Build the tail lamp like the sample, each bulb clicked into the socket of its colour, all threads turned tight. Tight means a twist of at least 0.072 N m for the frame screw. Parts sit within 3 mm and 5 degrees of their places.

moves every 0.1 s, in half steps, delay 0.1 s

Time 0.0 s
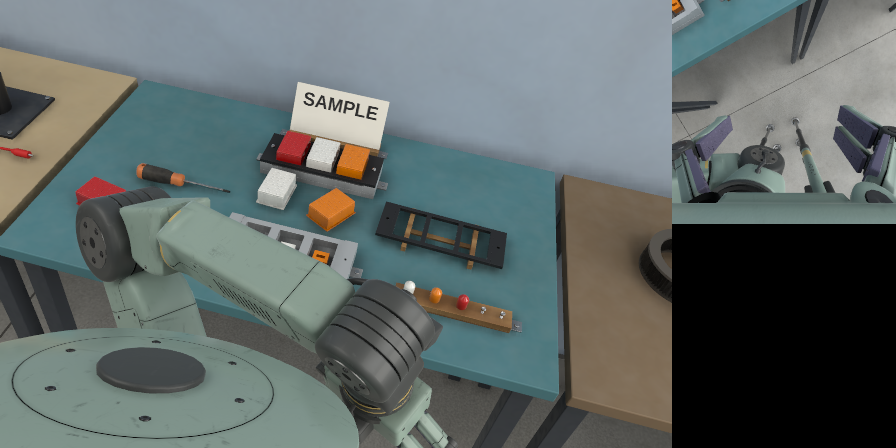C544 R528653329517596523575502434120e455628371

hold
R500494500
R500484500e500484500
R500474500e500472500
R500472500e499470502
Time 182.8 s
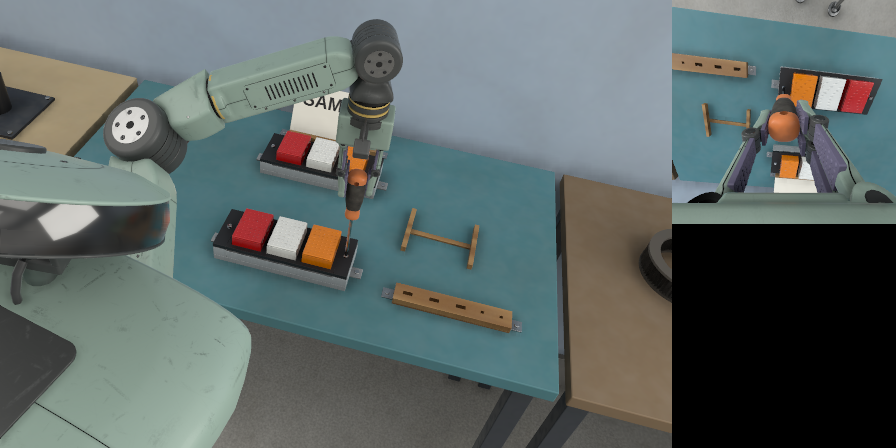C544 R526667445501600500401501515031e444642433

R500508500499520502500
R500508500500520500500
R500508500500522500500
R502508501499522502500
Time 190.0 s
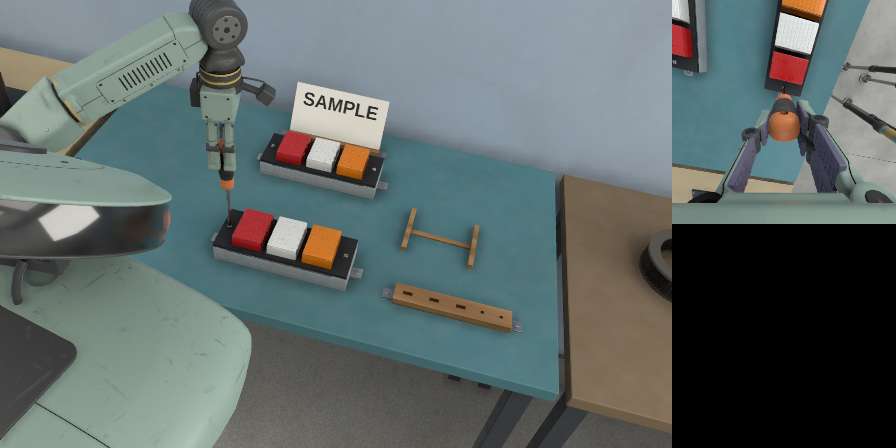C544 R469666458500600500488500401031e400643413

R502506505500624500500e501502503
R504506506500620500500e502506505
R505506504500620500500e503502503
R505506504500624500500e503496499
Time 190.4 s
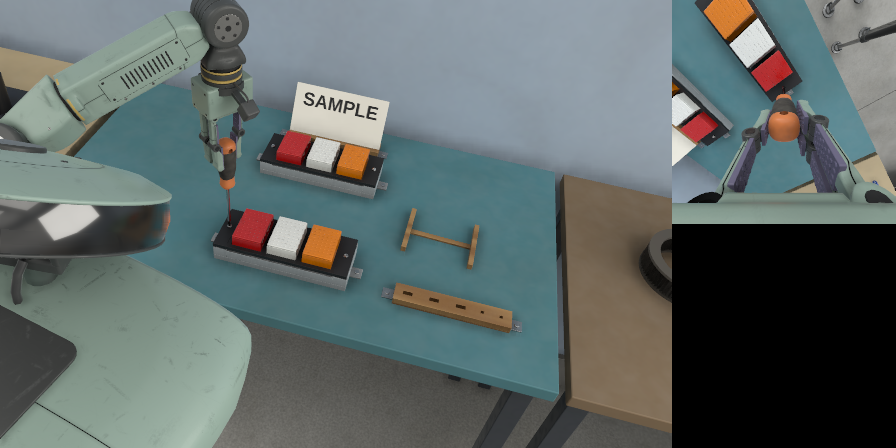C544 R469666459500600500417500444031e400643413

R506506502500620500500e501502503
R506506502500618500500e501502503
R506506500500622500500
R504504500500614500500e503528519
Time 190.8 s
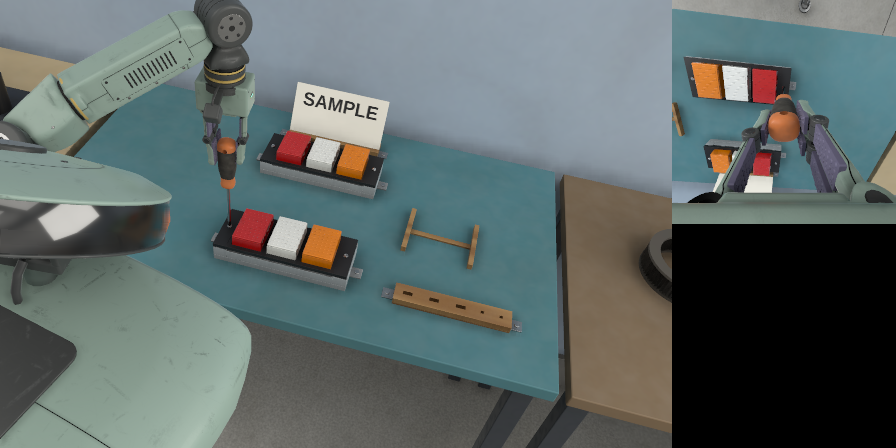C544 R470666459500600500403500525031e401642414

R504496500500574500500
R500488500501520498500
R497488501501456498500
R496492500500406500500
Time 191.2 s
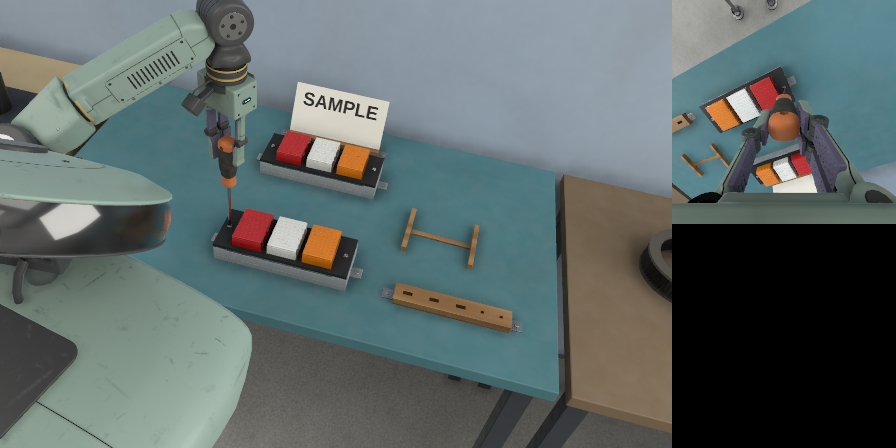C544 R471665459500600500420500560031e402645416

R496498500500382500500e495450464
R494498500500376500500e495458468
R494498500500374500500e496482483
R494500498500378500500e496498494
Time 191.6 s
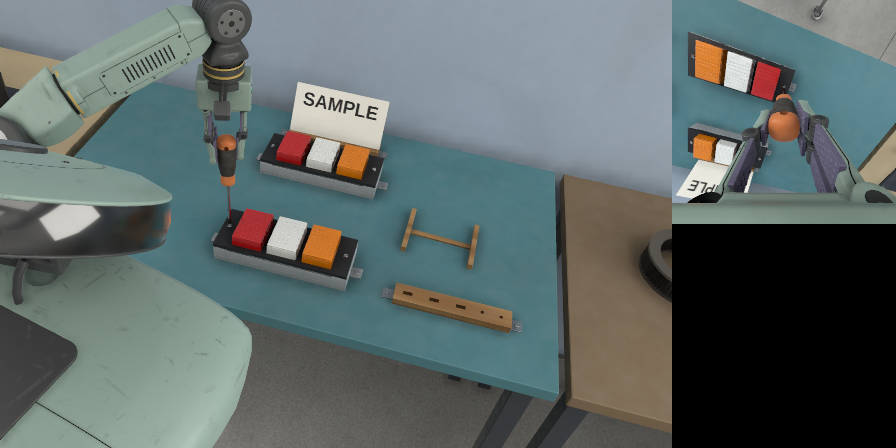C544 R470664459500600500402500482031e401637410

R497502497500378500500e495500496
R498500495500376500500e495500496
R498498495500376500500e497500497
R498500495500376500500e497500497
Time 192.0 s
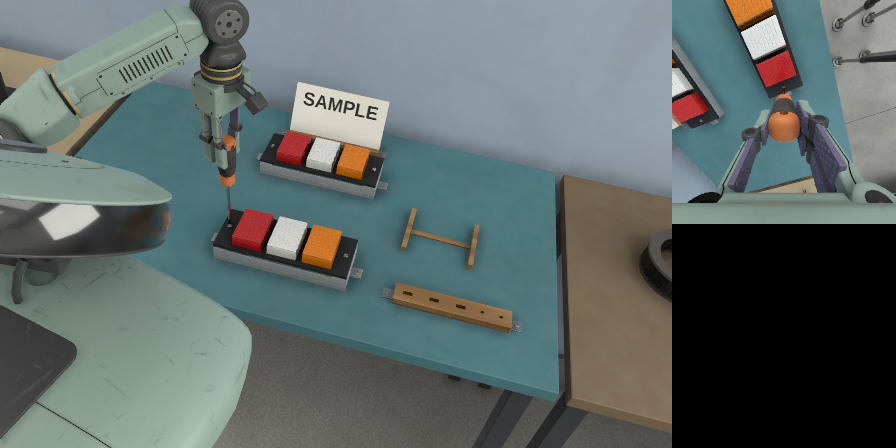C544 R469665458500600500450500413031e401637409

R500498496500376500500e498502499
R502498494500374500500e500500500
R504500495500378500500e500500500
R504500495500378500500e500500500
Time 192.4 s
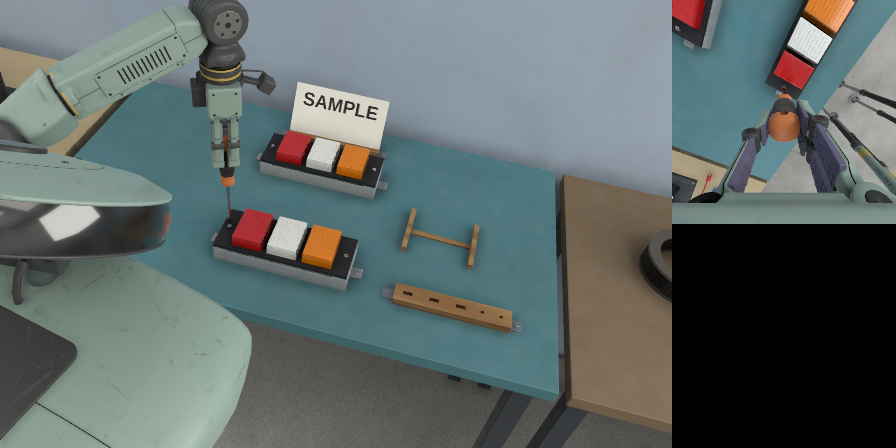C544 R469665457500600500535500406031e400637409

R503500497500374500500e501502503
R505500498500376500500e502498501
R504500500500378500500e504498501
R504500500500378500500e503500503
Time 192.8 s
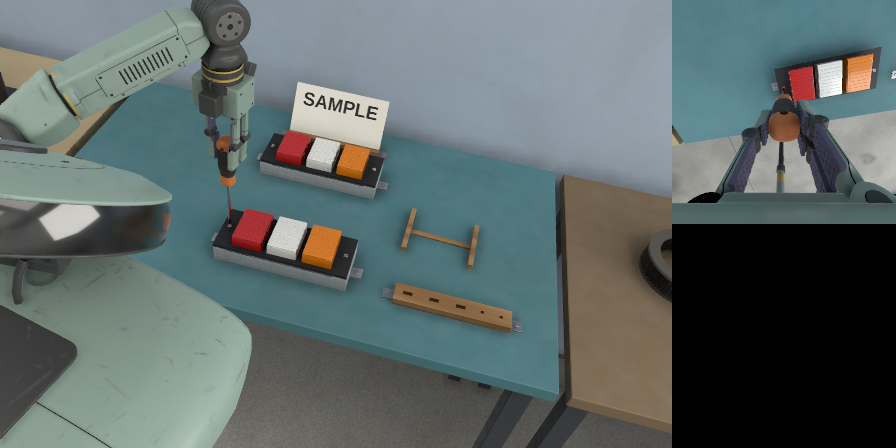C544 R470665457500600500594500467031e400637409

R506500502500374500500e504504506
R506500502500376500500e504498501
R504500501500376500500e504498501
R503498503500384500500e503490497
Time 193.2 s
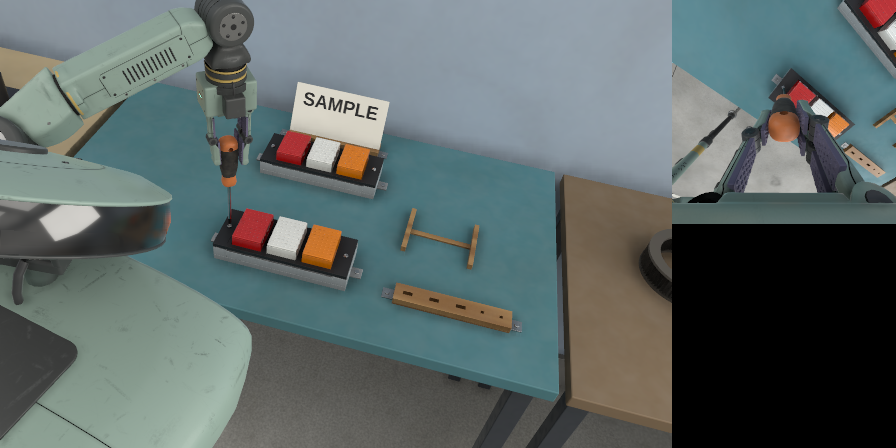C544 R471665457500600500585500552031e401637410

R501498503500426500500
R501500503500468500500
R500500500
hold
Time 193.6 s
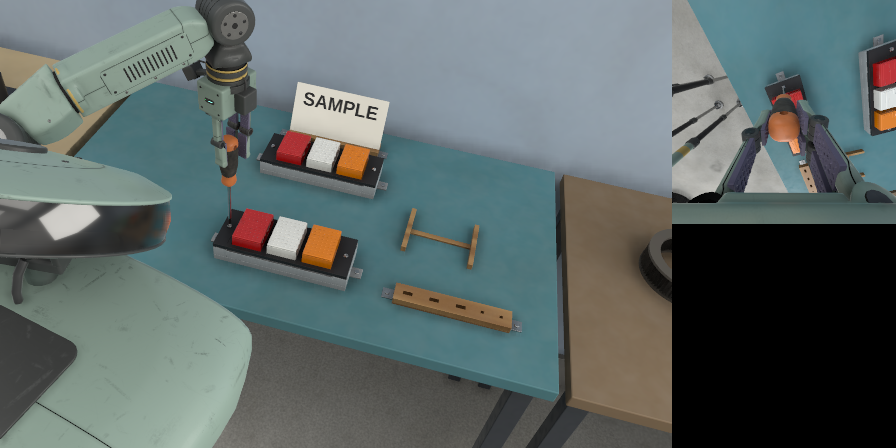C544 R471665457500600500555500584031e402635409

hold
R498504499
R498508499
R500512500
R500512500500508500500
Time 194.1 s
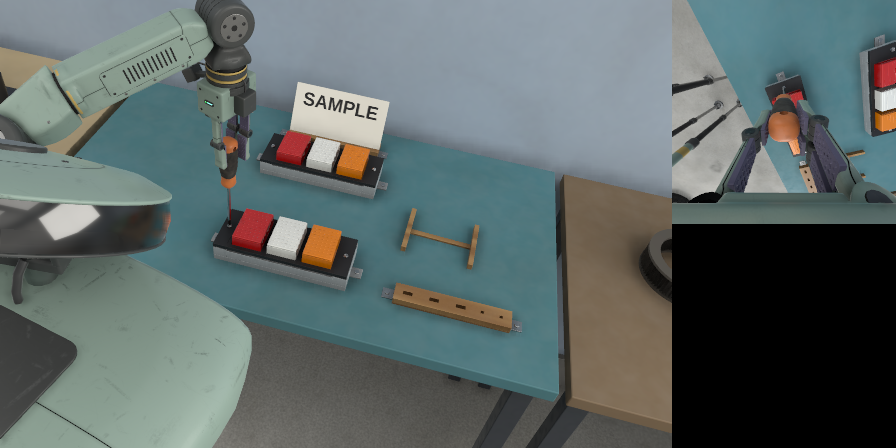C544 R471666457500600500555500584031e401635409

R498508499500548500500
R499506497500592500500
R496506499500618500500e497542525
R494506498500626500500e496530516
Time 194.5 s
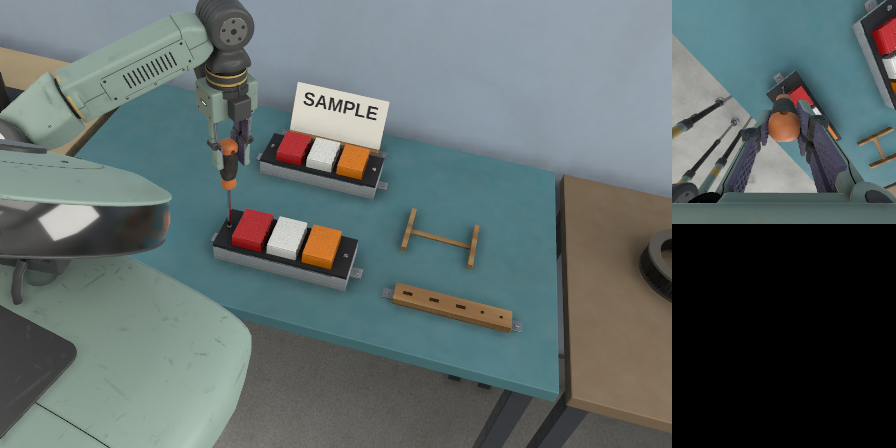C544 R471666457500600500584500554031e401639411

R494506500500624500500e494510500
R496506500500626500500e494498493
R495506502500624500500e495500496
R495506502500626500500e494502498
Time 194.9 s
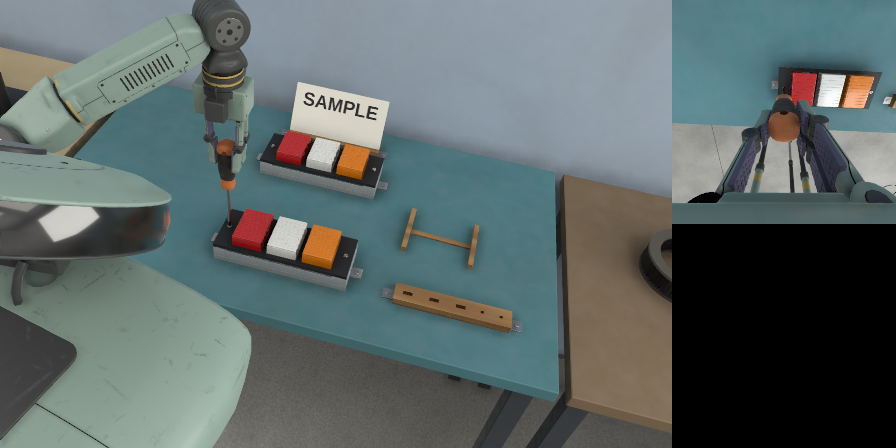C544 R470666456500600500595500470031e400642412

R494506504500624500500e496506500
R496506505500626500500e499508504
R498506506500624500500e498502499
R498506506500628500500e499498497
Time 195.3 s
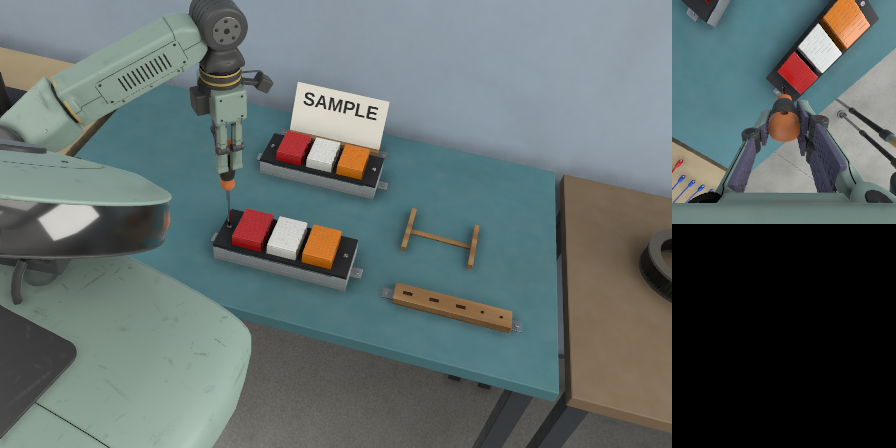C544 R469666457500600500538500407031e400643413

R500506506500626500500e501504503
R500506506500628500500e501504503
R502506507500626500500e501502503
R502506505500626500500e501502503
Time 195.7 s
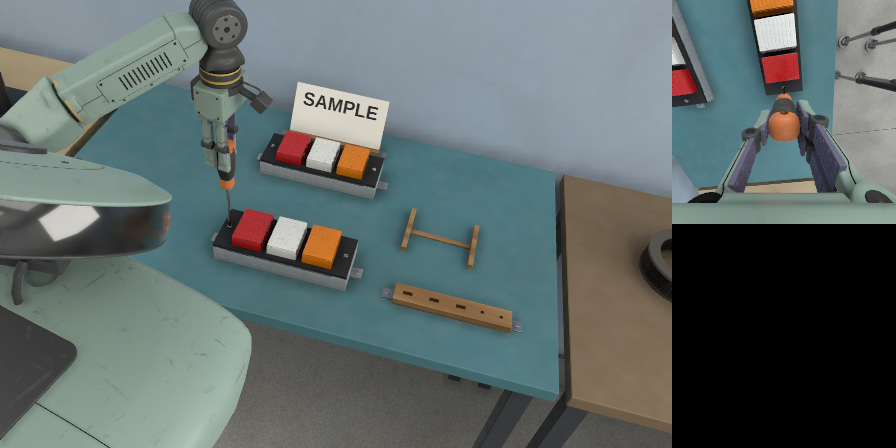C544 R469666458500600500453500412031e400643413

R504506506500626500500e503500503
R505506504500626500500e503502503
R506506502500626500500e503502503
R506506502500628500500e501502503
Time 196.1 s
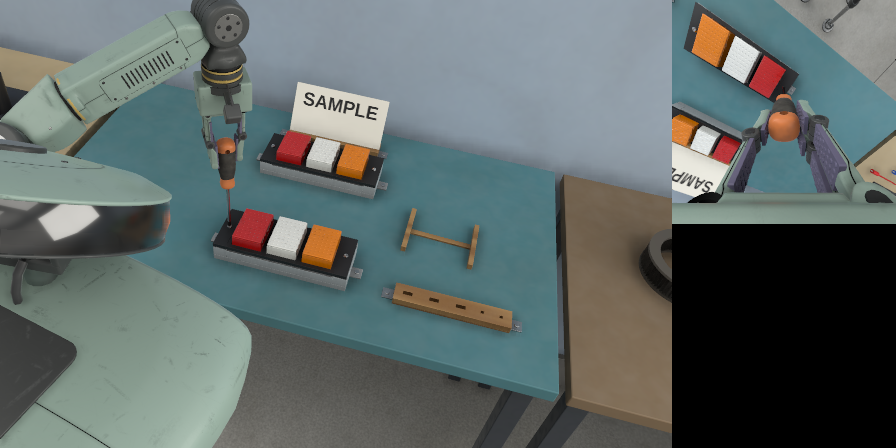C544 R469666459500600500402500479031e401643413

R506506500500624500500e502508507
R504506500500616500500
R504498500500578500500
R502490501500526500500
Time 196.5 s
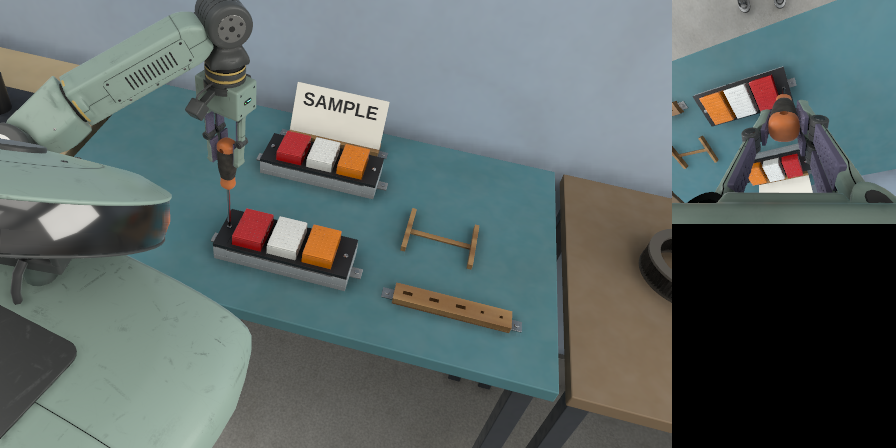C544 R470666459500600500419500558031e401644415

R497488501500458500500e497474481
R496492500501408498500e494456467
R494496500501382498500e492456465
R496498500500376500500e496466473
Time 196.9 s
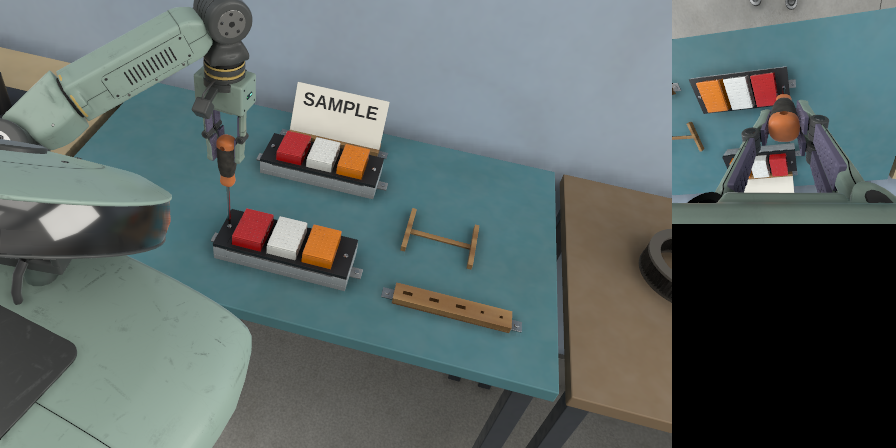C544 R470665459500600500403500526031e402641413

R494500498500374500500e496488488
R494500498500376500500e496502499
R495500496500378500500e496502499
R497500497500376500500e498500499
